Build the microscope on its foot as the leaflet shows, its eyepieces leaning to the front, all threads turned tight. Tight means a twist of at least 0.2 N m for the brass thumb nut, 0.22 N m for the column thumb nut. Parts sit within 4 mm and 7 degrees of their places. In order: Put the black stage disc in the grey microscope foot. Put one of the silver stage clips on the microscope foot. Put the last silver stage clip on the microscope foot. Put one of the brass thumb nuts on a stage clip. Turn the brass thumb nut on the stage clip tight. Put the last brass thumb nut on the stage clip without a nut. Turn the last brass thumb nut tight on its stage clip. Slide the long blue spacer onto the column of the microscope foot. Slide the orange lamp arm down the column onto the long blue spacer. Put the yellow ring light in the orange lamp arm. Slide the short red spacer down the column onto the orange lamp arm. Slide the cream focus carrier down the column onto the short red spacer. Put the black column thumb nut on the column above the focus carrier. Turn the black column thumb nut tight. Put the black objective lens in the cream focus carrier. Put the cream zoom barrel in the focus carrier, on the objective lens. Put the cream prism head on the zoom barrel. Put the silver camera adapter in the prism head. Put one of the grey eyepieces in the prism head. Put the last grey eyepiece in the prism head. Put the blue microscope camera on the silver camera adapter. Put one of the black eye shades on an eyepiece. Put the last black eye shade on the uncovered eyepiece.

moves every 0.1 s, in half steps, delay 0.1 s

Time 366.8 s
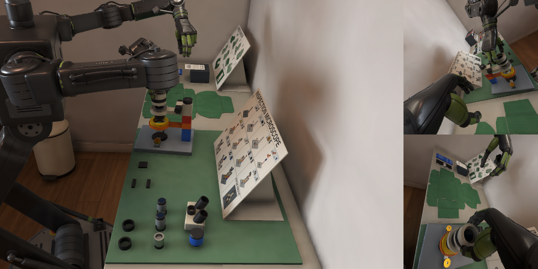C533 R467640533500600500554500584048t516515624i525578625m506579625r490542556l478541551e478579440 L487619593507598483462518591051t515486624i524420625m506420625r490459566l479461559e409588603

R503504497500500502500
R503506497
R500506498
R499508498
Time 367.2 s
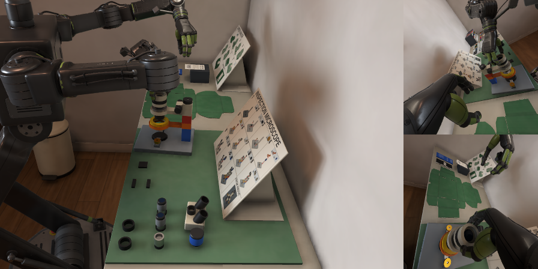C533 R468642533499600499554501584048t516515624i525578625m506579625r490542556l478541551e478580440 L487619592507598483462518591051t515486624i524420625m506420625r490459566l479461559e409588603

R499508498
R499508498
R499506498
hold
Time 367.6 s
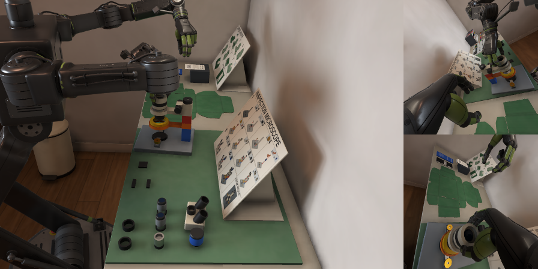C533 R468644533499600499554501584048t516515624i525578625m506579625r490542556l478541551e478582440 L487619592507598483462518591051t515486624i524420625m506420625r490459566l479461559e409588603

hold
R499500498t501522496i498489499m500489498
Rt500508499i499496499m500496499
Rt500499500i500501500m500501500
Rt500497500i500503500m500503500
Rt500496500i500505500m500505500
Rt500488500i500512500m500512500r500500503l500499501
Rt500490500i500509500m500509500r500499504l500498505
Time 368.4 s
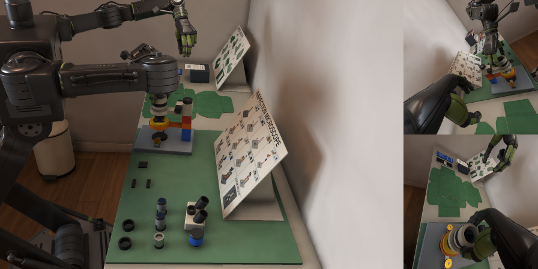C533 R468644533499600499554501584057t515511624i524582625m506583625r490542556l478541551e478582440 L487619592507598483462518591051t515486624i524420625m506420625r490459566l479461559e409588603

Rt500494500i499505500m500504500r500498507l500499504
R497494497l500499503
R499472498t500501500r500500503l501500502
R499448494t500499500i500501500m500501500r500500502e497466493
